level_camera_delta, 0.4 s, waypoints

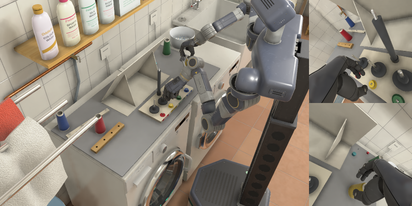R 189 1069 1480, 0 100 -1, -74 0 68, 29, tips 14 25 124, 24 69 125, 6 69 125, -10 40 66, -21 39 60. L 92 1131 1206, 0 100 0, 94 0 33, 23, tips 15 -28 124, 24 -66 125, 7 -66 125, -10 -40 66, -21 -39 60. Base. Camera 1229, 0 70 72, 100 0 0

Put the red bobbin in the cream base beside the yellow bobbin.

R501500500500500500501t500500500i499500500m500500500r500500500l500500500 L501500500500500500501t500500500i500500500r500500499l501500500 B489459578
